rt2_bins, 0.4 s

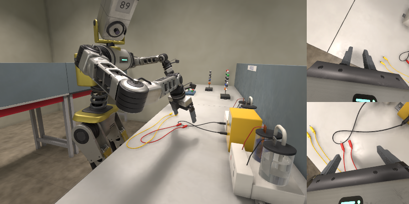R 432 -35 88, 26 38 -89, 74 -66 -7, 110. L 359 452 201, 50 5 -86, 10 -100 0, 32. Base. Camera 426 -839 350, -18 95 -23, 98 19 0

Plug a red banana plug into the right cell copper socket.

0 122 159 125 124 113 150 0 128 128 128 128 128 128 182 128 128 128
